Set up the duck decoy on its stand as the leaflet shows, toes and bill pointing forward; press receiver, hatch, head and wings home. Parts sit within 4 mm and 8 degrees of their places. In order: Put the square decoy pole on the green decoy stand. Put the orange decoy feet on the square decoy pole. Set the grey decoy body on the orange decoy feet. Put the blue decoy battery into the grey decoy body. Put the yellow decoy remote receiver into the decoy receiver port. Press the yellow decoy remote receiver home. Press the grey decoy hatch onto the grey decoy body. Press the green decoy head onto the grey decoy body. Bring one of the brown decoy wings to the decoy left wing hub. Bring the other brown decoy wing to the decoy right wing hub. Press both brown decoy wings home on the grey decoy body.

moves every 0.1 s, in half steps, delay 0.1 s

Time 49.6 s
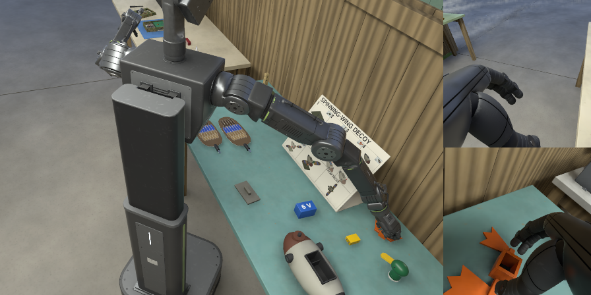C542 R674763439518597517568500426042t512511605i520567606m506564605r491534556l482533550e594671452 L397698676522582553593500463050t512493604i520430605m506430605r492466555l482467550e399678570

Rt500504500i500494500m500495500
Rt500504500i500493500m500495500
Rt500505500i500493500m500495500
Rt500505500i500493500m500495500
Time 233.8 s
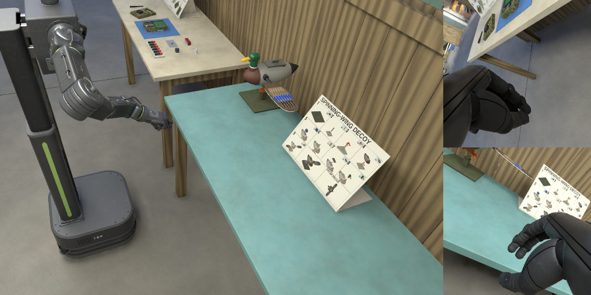C542 R456731531521596519595475520026t513520605i520558605m506558606r491534555l482533549e409651459 L312738730476597509464500407000t513463604i520457605m505458605r492466551l482466546e277696639

R500546500e500546500 L500546500e502546501
R500554500e504550502 L500552500e502550501
R500558500e507552503 L500558500e503552499
R500556500e506552502 L498556499e503552499
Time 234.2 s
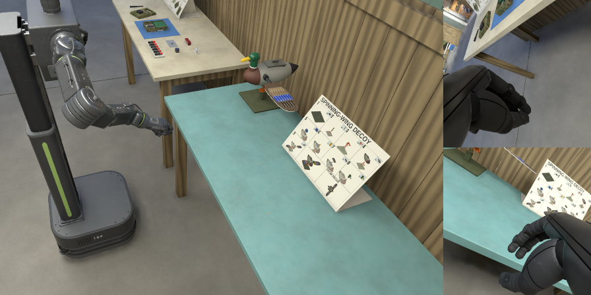C542 R456741531522596519595475520026t513520605i520558605m506558606r491534555l482533549e410660460 L312747730476597509464500407000t513463604i520457605m505458605r492466551l482466546e278705639

R500552500e504552502 L498554499e500550500
R498552499e502552501 L500552500e500550500
R498550499e502550501 L500550500e502550501
R500546500e500548500 L500546500e500548500
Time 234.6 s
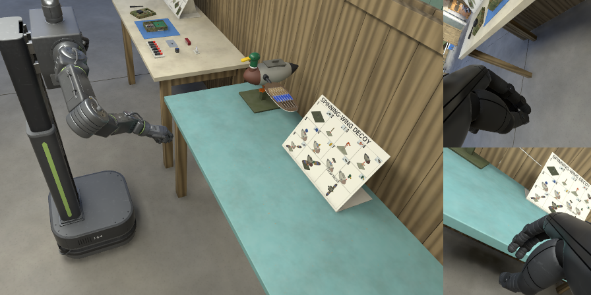C542 R456751531522596519595475520026t513520605i520558605m506558606r491534555l482533549e411669460 L312757730476597509464500407000t513463604i520457605m505458605r492466551l482466546e278714639

R500546500e500548500 L500546500e500548500
R500548500e500550500 L500548500e499548502
R500548500e498550499 L500548500e499550502
R500550500e498552499 L498550499e500550500
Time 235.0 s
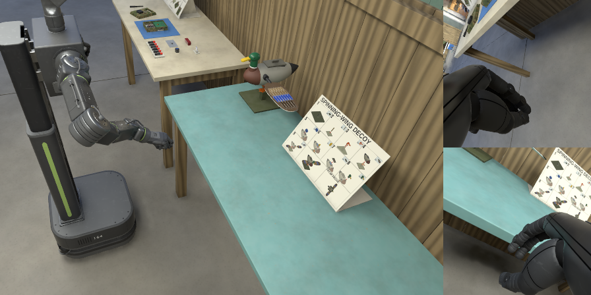C542 R456759531522596519595475520026t513520605i520558605m506558606r491534555l482533549e410678460 L312766730476597509464500407000t513463604i520457605m505458605r492466551l482466546e278723639

R498552499e500552500 L498550499e500552500
R500550500e500552500 L500550500e500552500
R500552500e500552500 L500552500e502552501
R500550500e500550500 L500550500e501550503
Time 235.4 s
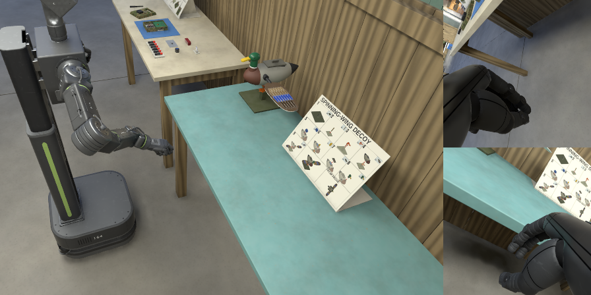C542 R456769531522596519595475520026t513520605i520558605m506558606r491534555l482533549e410688460 L312775729476597510464500407000t513463604i520457605m505458605r492466551l482466546e278733639

R500548500e500550500 L500548500e500548500
R498546499e500548500 L500546500e499548502
R500550500e502550501 L500550500e502550501
R498550499e502550501 L500550500e502550501
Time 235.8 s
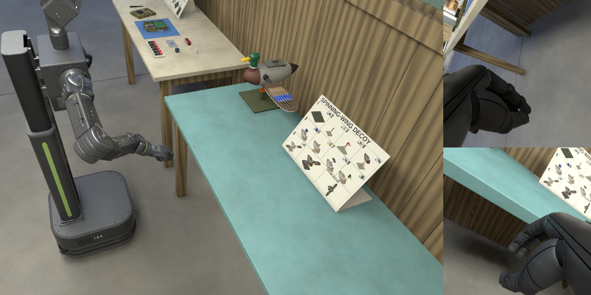C542 R456778531522596519595475520026t513520605i520558605m506558606r491534555l482533549e410696460 L312784730476597509464500407000t513463604i520457605m505458605r492466551l482466546e278741639

R500548500e500550500 L500550500e500550500
R500550500e500550500 L500550500e500550500
R500550500e500552500 L498550499e500550500
R500548500e500550500 L498548499e499550502
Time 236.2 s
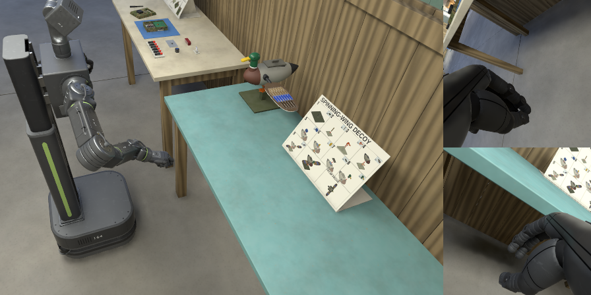C542 R456787531522596519595475520026t513520605i520558605m506558606r491534555l482533549e411706460 L312793729476597509464500407000t513463604i520457605m505458605r492466551l482466546e278751639

R500548500e500550500 L500550500e499550502
R498550499e500552500 L500552500e501552503
R500552500e500554500 L500552500e502552501
R500552500e500554500 L500550500e502552501
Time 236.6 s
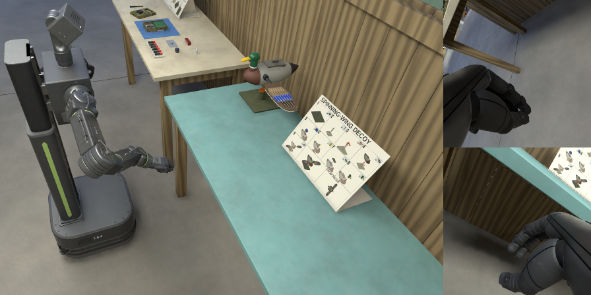C542 R456796531522596519595475520026t513520605i520558605m506558606r491534555l482533549e410715460 L312803729476597509464500407000t513463604i520457605m505458605r492466551l482466546e278760639

R500550500e500552500 L500550500e500550500
R500550500e500550500 L500550500e500550500
R500550500e502550501 L500552500e500550500
R500548500e500550500 L500548500e500550500
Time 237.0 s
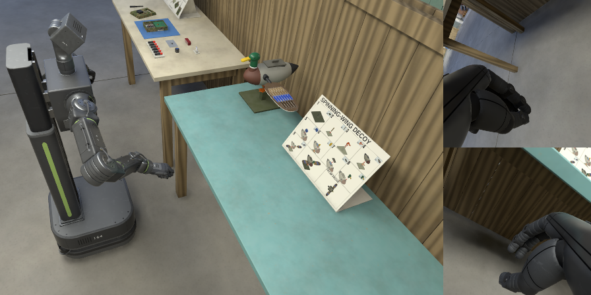C542 R456805531522596519595475520026t513520605i520558605m506558606r491534555l482533549e410724460 L312812729476597510464500407000t513463604i520457605m505458605r492466551l482466546e278769639

R500548500e500550500 L500548500e499550502
R500550500e500552500 L498548499e499550502
R498552499e500552500 L498552499e500552500
R500552500e500552500 L500552500e502552501
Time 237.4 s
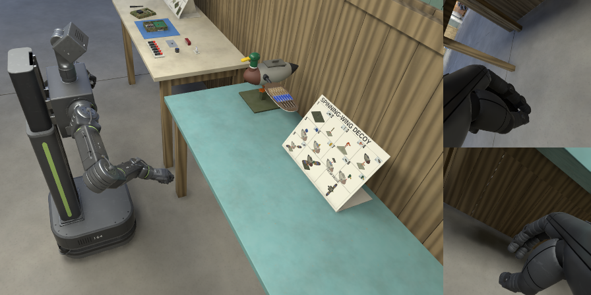C542 R456815531522596519595475520026t513520605i520558605m506558606r491534555l482533549e410733460 L312821729476597509464500407000t513463604i520457605m505458605r492466551l482466546e278778639

R500550500e500552500 L500552500e502552501
R500546500e498550499 L500548500e499550502
R498540499e493548497 L500540500e497548503
R498534499e493542497 L500532500e497540503
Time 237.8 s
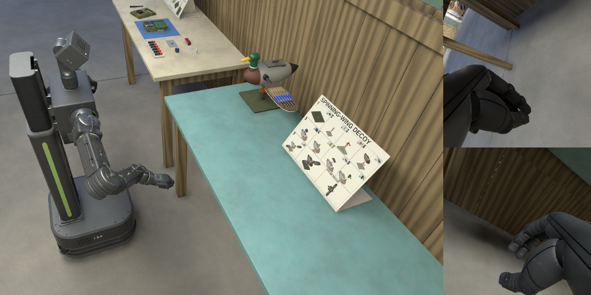C542 R456823531522596519595475520026t513520605i520558605m506558606r491534555l482533549e410742460 L312830729476597509464500407000t513463604i520457605m505458605r492466551l482466546e277788639

R500526500e494532498 L500526500e499530502
R500518500e500520500 L500518500e502520501
R500510500e502512501 L500512500e502510501
hold
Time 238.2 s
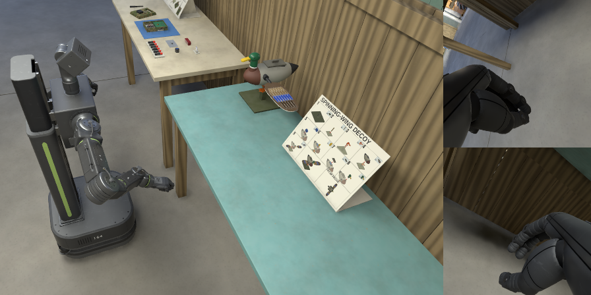C542 R456827531522596519595475520026t513520605i520558605m506558606r491534555l482533549e409747459 L312833730476597509464500407000t513463604i520457605m505458605r492466551l482466546e277792639

hold
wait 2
R500504500 L500502500
R500508500e502508501 L500506500e500508500
R500516500e500516500 L500514500e500516500
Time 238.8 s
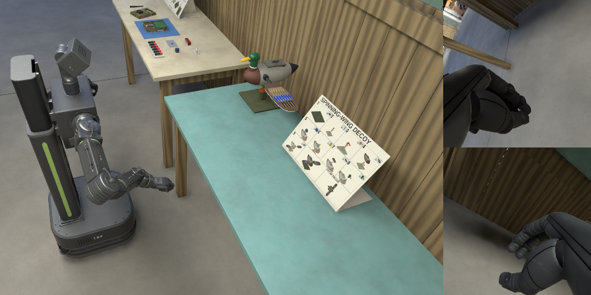C542 R456827531522596519595475520026t513520605i520558605m506558606r491534555l482533549e409747459 L312834730476597509464500407000t513463604i520457605m505458605r492466551l482466546e277792639

R500522500e498524499 L500522500e500524500
R500528500e498532499 L500530500e500530500
R500536500e500538500 L500538500e500538500
R500544500e502544501 L500546500e500544500
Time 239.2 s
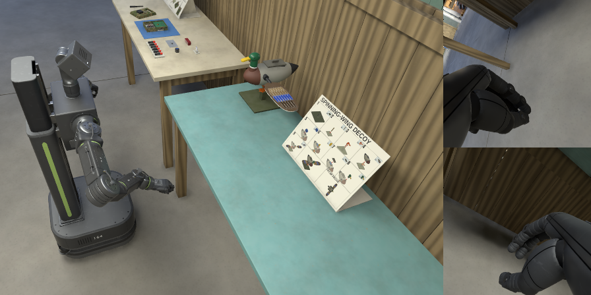C542 R456832532522596519595475520026t513520605i520558605m506558606r491534555l482533549e409753459 L312838730476597510464500407000t513463604i520457605m505458605r492466551l482466546e277798639

R498552499e504550502 L500552500e502550501
R500558500e507554503 L500558500e503552499
R500558500e507554503 L498558499e503552499
R500556500e506552502 L498556499e503552499
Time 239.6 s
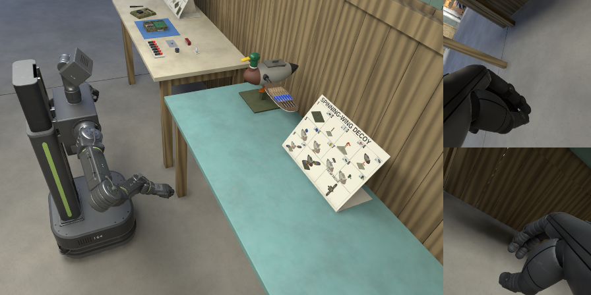C542 R456841531522596519595475520026t513520605i520558605m506558606r491534555l482533549e410762460 L312848730476597509464500407000t513463604i520457605m505458605r492466551l482466546e278807639

R498552499e502550501 L500550500e500550500
R500548500e500550500 L500548500e499550502
R500550500e500552500 L500550500e499550502
R500552500e500552500 L499552502e500552500
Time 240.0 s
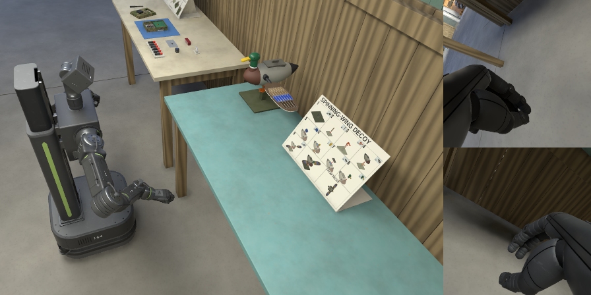C542 R456851531522596519595475520026t513520605i520558605m506558606r491534555l482533549e410771460 L312857729476597509464500407000t513463604i520457605m505458605r492466551l482466546e278816639

R500552500e502552501 L500552500e502552501
R500548500e500550500 L500548500e500550500
R500550500e500550500 L500550500e500550500
R500548500e498550499 L500548500e499550502
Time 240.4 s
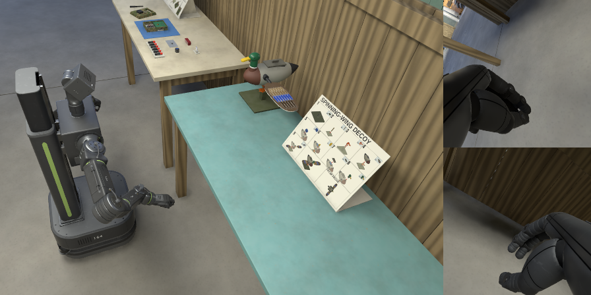C542 R456860531522596519595475520026t513520605i520558605m506558606r491534555l482533549e410780460 L312867730476597509464500407000t513463604i520457605m505458605r492466551l482466546e278825639

R500550500e500552500 L500550500e500552500
R500552500e500552500 L500552500e500552500
R498552499e500552500 L498552499e500552500
R500552500e502552501 L500554500e500552500
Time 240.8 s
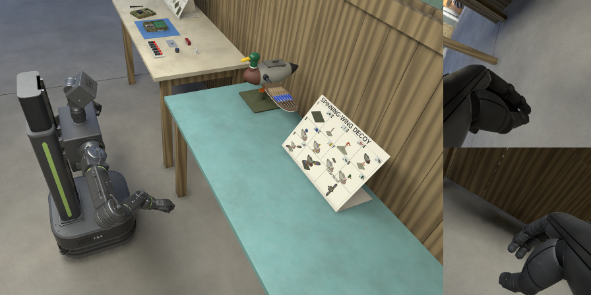C542 R456871531522596519595475520026t513520605i520558605m506558606r491534555l482533549e410790460 L312877730476597509464500407000t513463604i520457605m505458605r492466551l482466546e278835639

R500550500e500552500 L500550500e500552500
R500552500e500554500 L500552500e502552501
R500550500e500552500 L500550500e500552500
R500548500e498552499 L500550500e500550500
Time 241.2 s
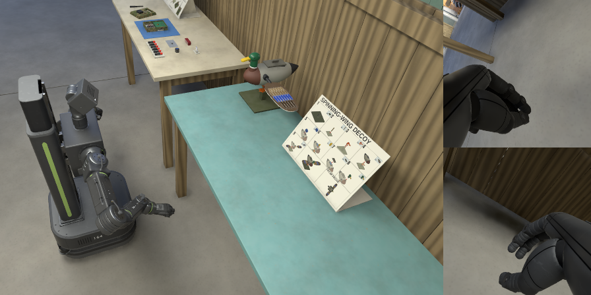C542 R456879531522596519595475520026t513520605i520558605m506558606r491534555l482533549e410799460 L312886730476597509464500407000t513463604i520457605m505458605r492466551l482466546e278844639

R500552500e500552500 L500550500e500550500
R500550500e500552500 L500550500e500550500
R500552500e502550501 L500552500e500550500
R498548499e500550500 L500550500e500550500
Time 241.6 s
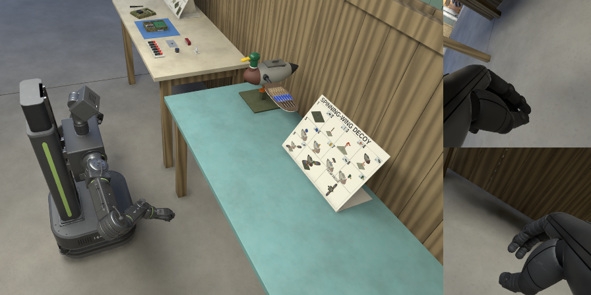C542 R456889531522596519595475520026t513520605i520558605m506558606r491534555l482533549e410808460 L312895730476597510464500407000t513463604i520457605m505458605r492466551l482466546e278853639

R500550500e500550500 L500550500e500550500
R500550500e500550500 L500550500e500550500
R500548500e500550500 L500548500e500550500
R500548500e500550500 L500548500e500550500
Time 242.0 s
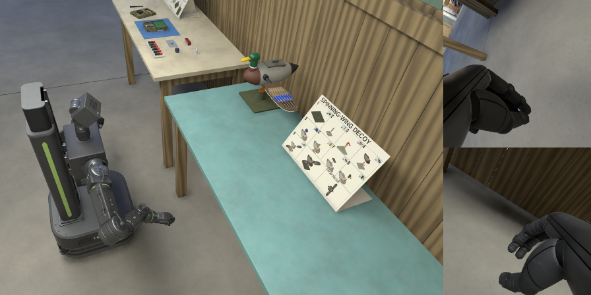C542 R456898531522596519595475520026t513520605i520558605m506558606r491534555l482533549e410818460 L312904730476597509464500407000t513463604i520457605m505458605r492466551l482466546e278863639

R500550500e500550500 L500550500e500550500
R500550500e500550500 L498550499e500550500
R500550500e500550500 L498550499e500550500
R500550500e500550500 L500548500e500550500
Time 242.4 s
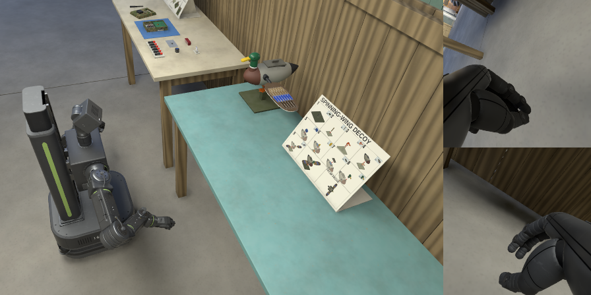C542 R456907531522596519595475520026t513520605i520558605m506558606r491534555l482533549e410827460 L312913729476597509464500407000t513463604i520457605m505458605r492466551l482466546e278872638

R500550500e500550500 L500550500e501550503
R500550500e500550500 L500550500e501550503
R500550500e500550500 L500550500e500550500
R500548500e500550500 L500550500e500550500
